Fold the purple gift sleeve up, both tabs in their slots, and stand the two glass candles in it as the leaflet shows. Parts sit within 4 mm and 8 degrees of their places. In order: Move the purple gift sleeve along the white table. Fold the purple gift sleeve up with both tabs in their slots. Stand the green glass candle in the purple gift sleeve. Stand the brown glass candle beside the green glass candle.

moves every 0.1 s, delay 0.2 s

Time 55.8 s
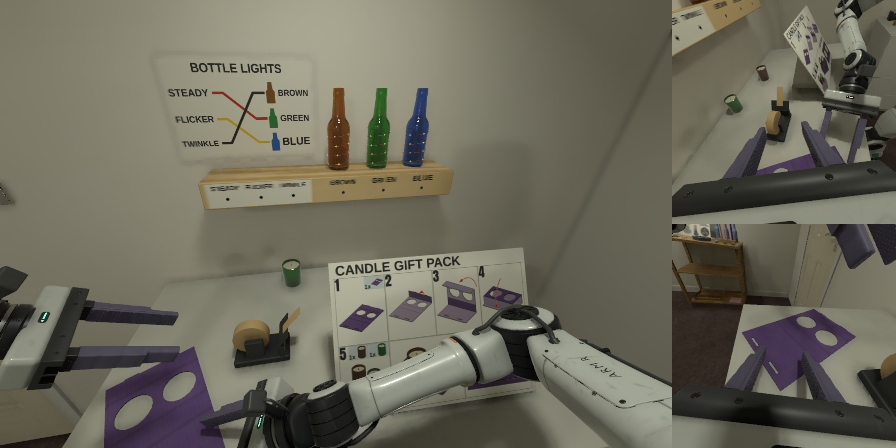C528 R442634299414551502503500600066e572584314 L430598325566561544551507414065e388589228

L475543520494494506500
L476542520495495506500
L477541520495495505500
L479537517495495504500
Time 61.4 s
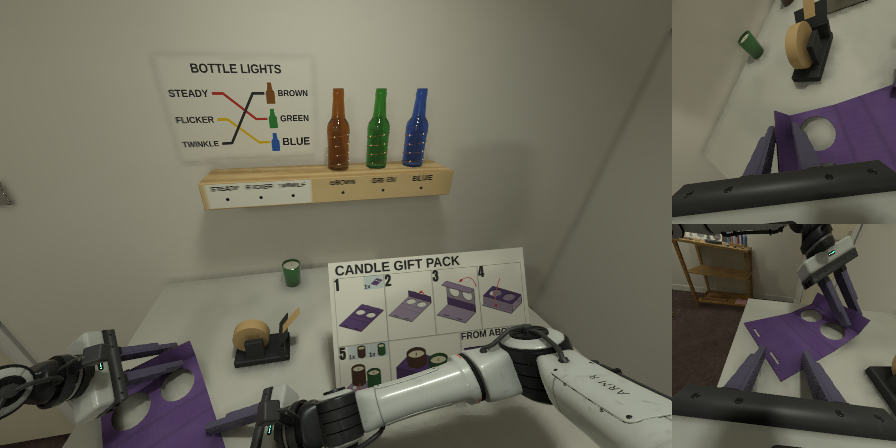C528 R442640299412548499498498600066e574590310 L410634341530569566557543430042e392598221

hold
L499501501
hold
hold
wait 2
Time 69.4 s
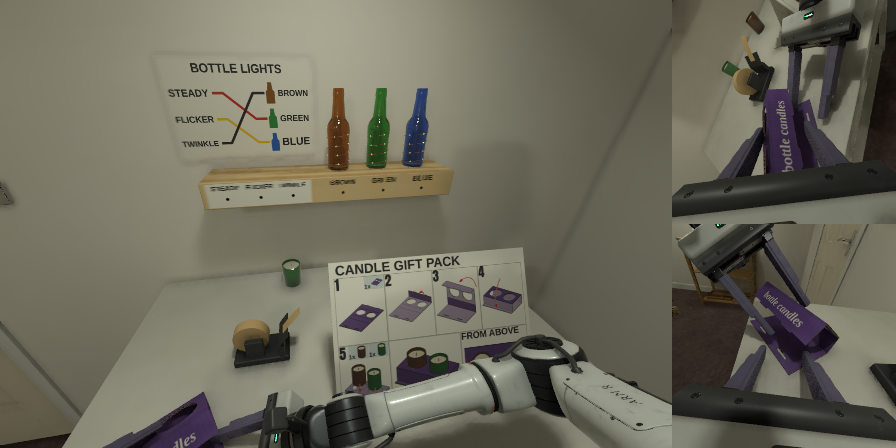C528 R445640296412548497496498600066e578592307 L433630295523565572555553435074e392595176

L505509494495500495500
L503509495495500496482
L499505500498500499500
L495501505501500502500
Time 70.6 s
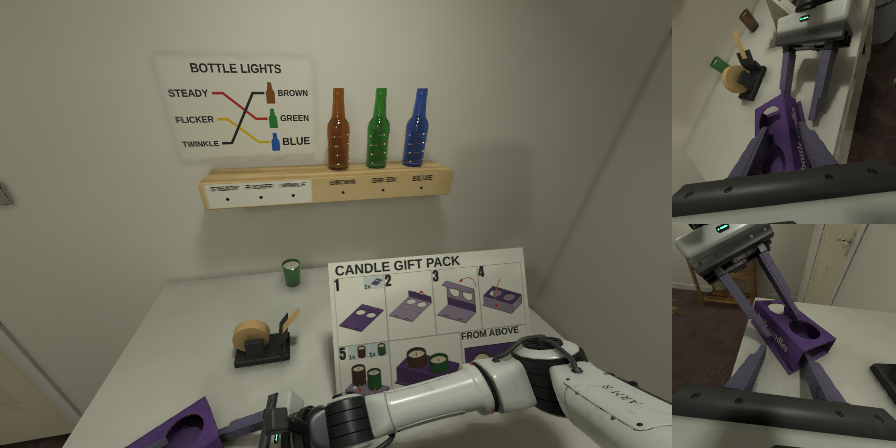C528 R446640296412548497496498600066e578592307 L435632293527568568558545432056e391595177

L500507501
hold
L499504501
L498504502
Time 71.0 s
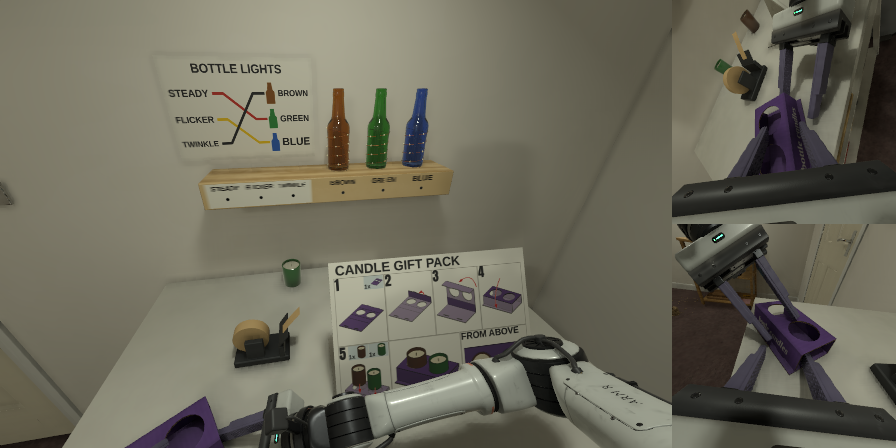C528 R446640296412548497496498600066e578592307 L435634294524565572555552435056e393596175

hold
L498504502
hold
L499505501
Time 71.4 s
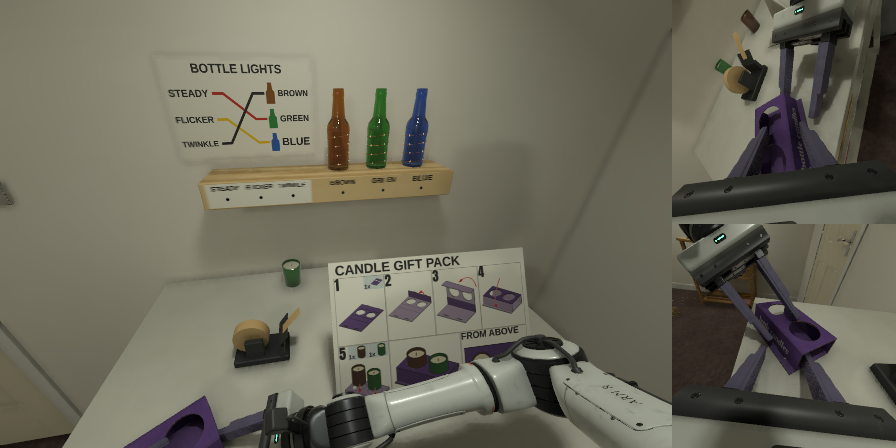C528 R445640296412548497496498600066e578592307 L435634294524565572555552435057e393596175

L500505500
L500505500499499500503
L500501499
L500498499499500500500
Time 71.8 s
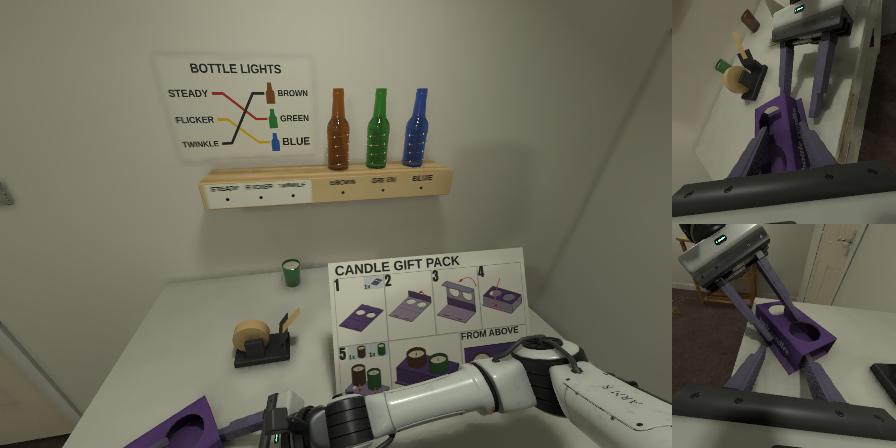C528 R445640296412548497496498600066e578592307 L434634294524565572555552435057e393596175

L501497500
hold
hold
hold
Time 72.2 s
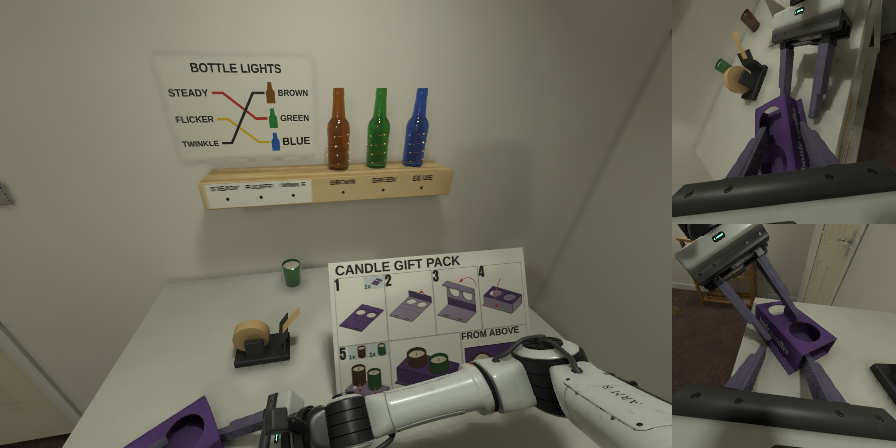C528 R446640296412548497496498600066e578592307 L435633294524565572555552435060e394596175

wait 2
R504502500 L500488499500500500512
R507497500 L500476498500499499526
R513492500e514497497 L493468502499497497500
R519485500e521496495 L483467507498493494500
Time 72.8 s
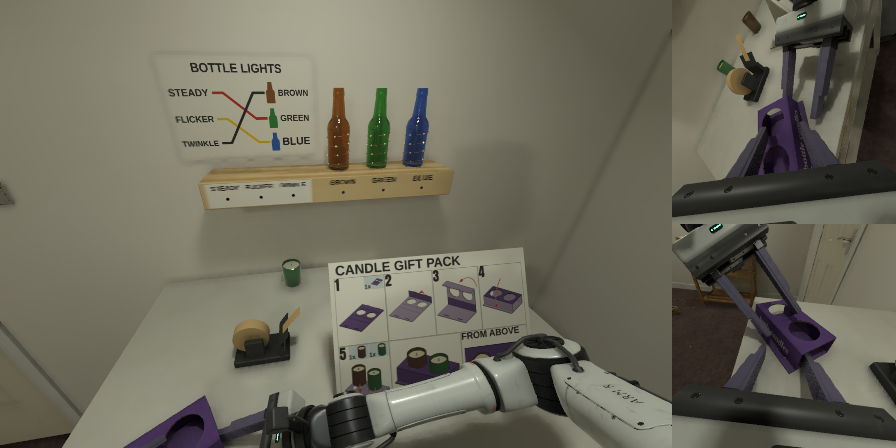C528 R447640296413549497496499600066e578592307 L435630293524565572556552435060e393595175

R519476500e521489499 L472474510497489491500
R516466500e518481505 L464482510496487489500
R515460500e516476508 L462485503496486489500
R516456500e517473508 L464485493497486489500
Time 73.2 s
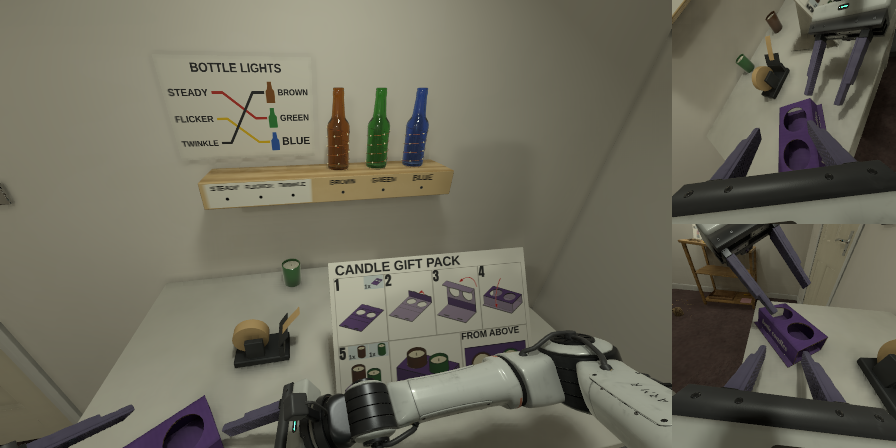C528 R454631296413550497496500600066e586589306 L426617296522566572569543441086e388591178

R516454500e516471507 L465485485497485488500
R516455500500500500500e516471505 L465485481496485488500
R515458500e515473503 L466485478496486489500
R513462500e513475502 L467485475496486489500
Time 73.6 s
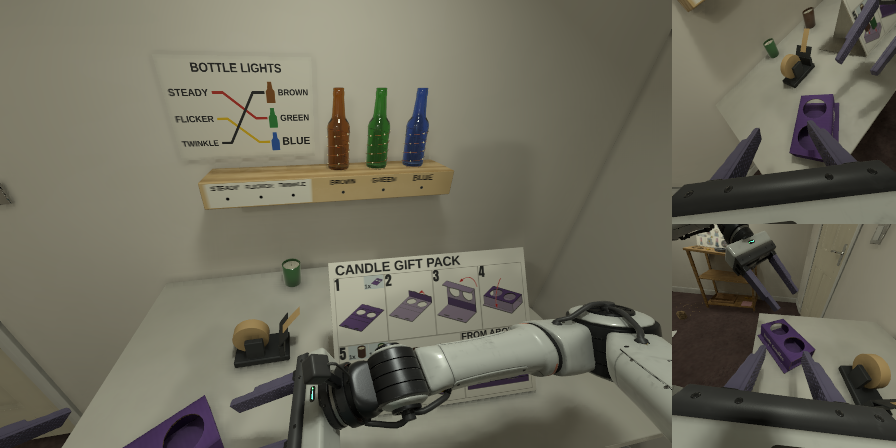C528 R461612296413550497497500600066e593578309 L410610292518566573586525456086e387585172

R510470500e510480501 L469485474496486489500
R507479501e507485500 L472487475496487490500
R503489500e504490501 L477490480497490492500
Re501497501 L483493485497493494500
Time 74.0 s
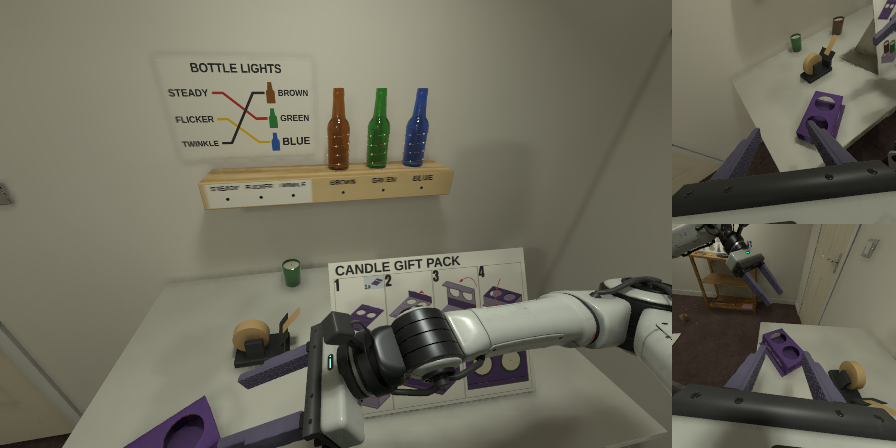C528 R467597296413550497497500600066e599567310 L396603281514567573596507474086e392586163

R500500500 L491497492498496497500
hold
hold
L500500500
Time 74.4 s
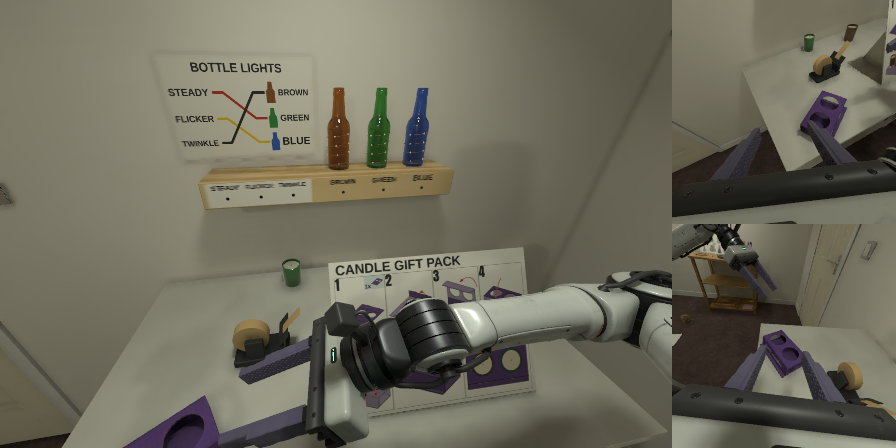C528 R467595296413550497497500600066e600565310 L390600275513568572599499483086e395587160

hold
B499500495
B498500485
B497500474
B496500465
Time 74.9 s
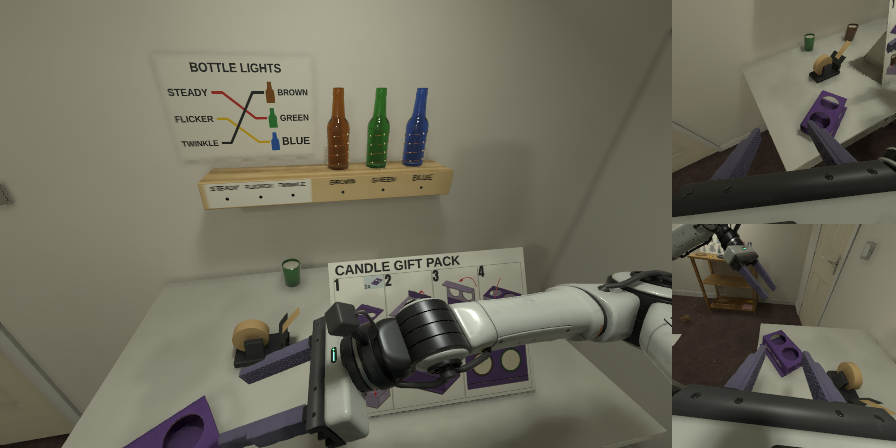C528 R467595296413550497497500600066e600564310 L390600275513568572599500483086e395587160

B495500456
R501500500 L501500501 B494500447
B493501439
B493501433
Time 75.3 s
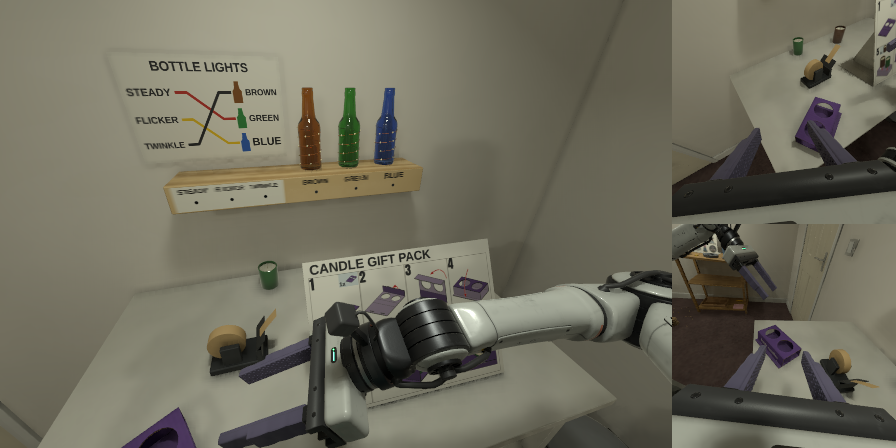C528 R467595296413550497497500600066e600565310 L390600275513568572599500483086e395587160

R500500500 B493500428
B492500425
B491501422
L500500500 B491501421
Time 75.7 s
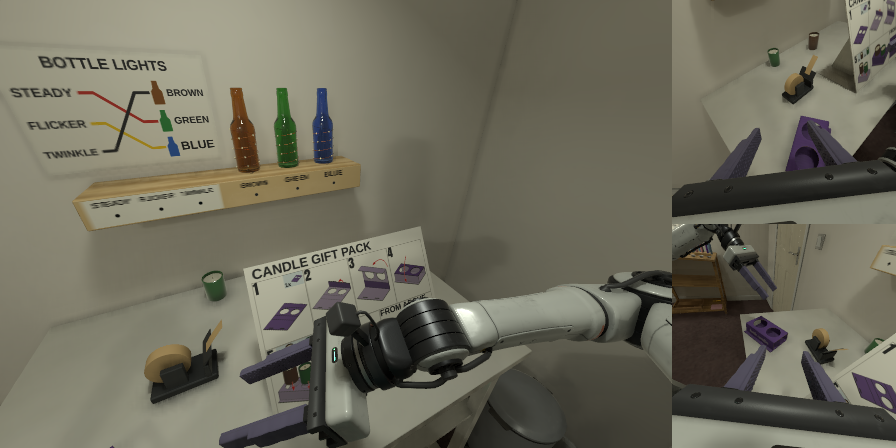C528 R468595296413550497497500600066e600564310 L390600276513568572599500483086e395587161

B491501422
B492500424
B492500427
B493501432
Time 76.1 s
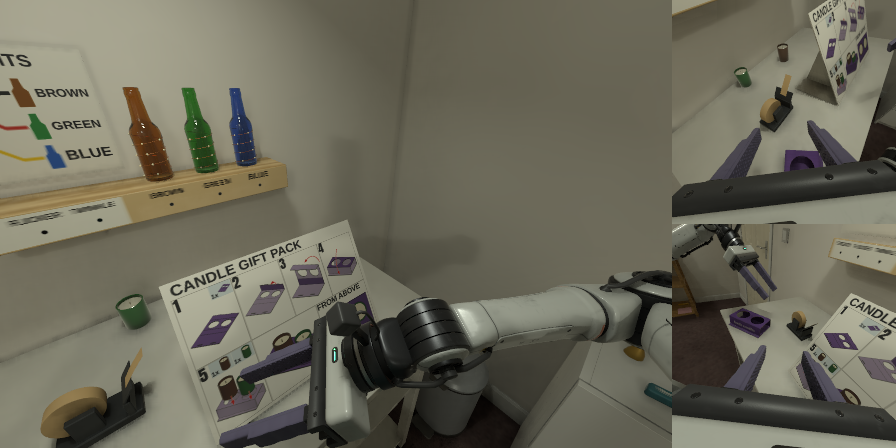C528 R468595296413550497497500600066e600564310 L390601276513568572599500483086e395587161

B493501438
L499500499 B494500445
B495500453
B496500462
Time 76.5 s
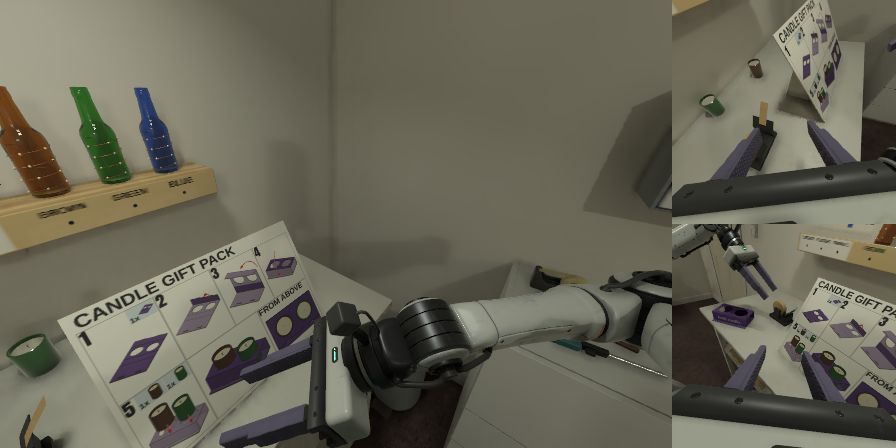C528 R468595297413550497497500600066e600564310 L390600276513568572599500483086e395586161

B497500472
R499500499 L500500499 B498500482
L499500499
R499500500 L499500499
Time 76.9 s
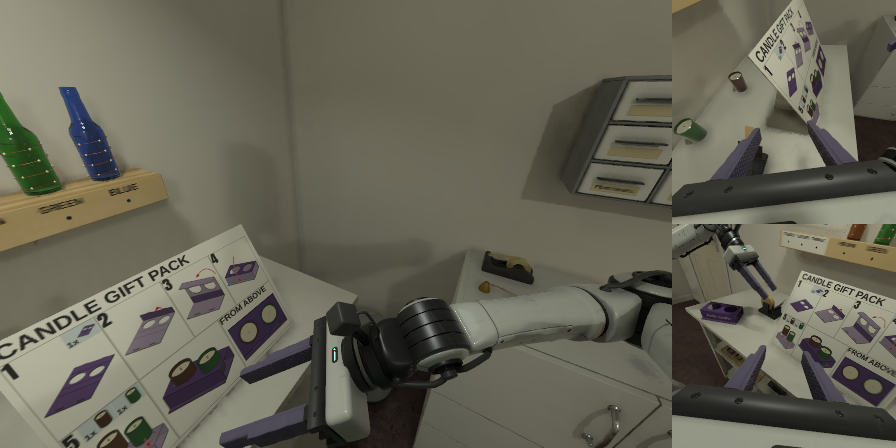C528 R468595296413550497497500600066e600564310 L390600276513568572599500483086e395587161

R499500500
hold
hold
L489497505500496500493
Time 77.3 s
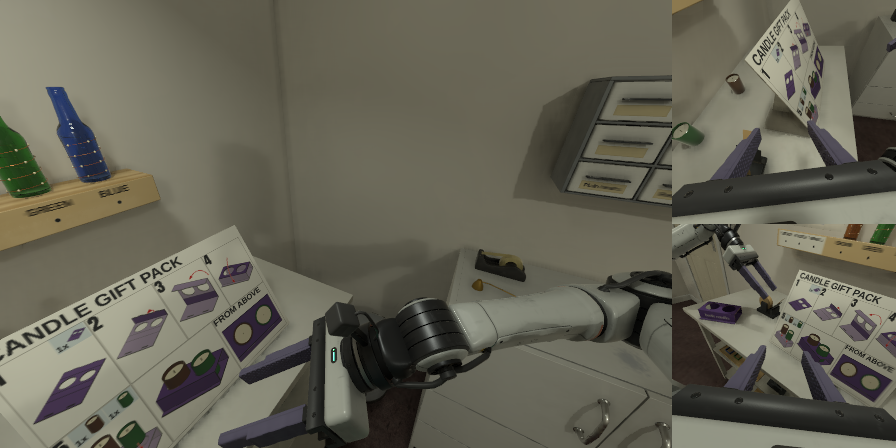C528 R467595296413550497497500600066e600565310 L390600275513568572599500483086e395587160

L476494511500492500500
L465494517501489500500
L456496521501486501500
L451500522501484501500
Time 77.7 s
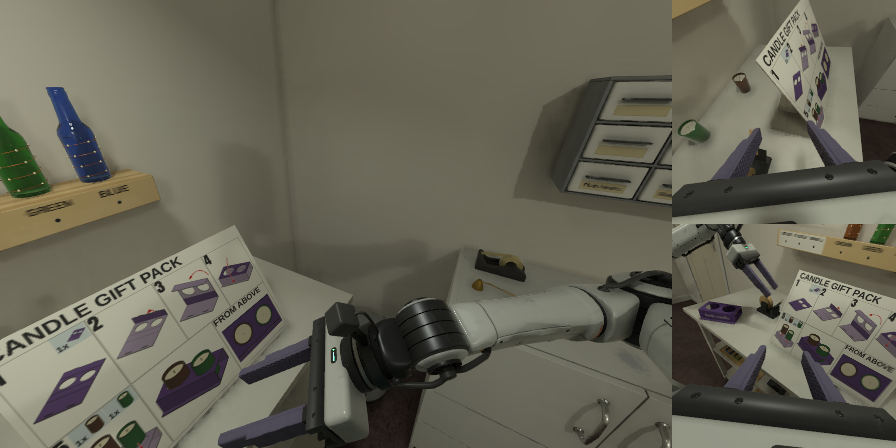C528 R467595296413550497497500600066e600565310 L385599278509568573599500489078e393585162

L449504523501483501500
L449508523502483500500
L450511522502483501500
L450515522501483501500
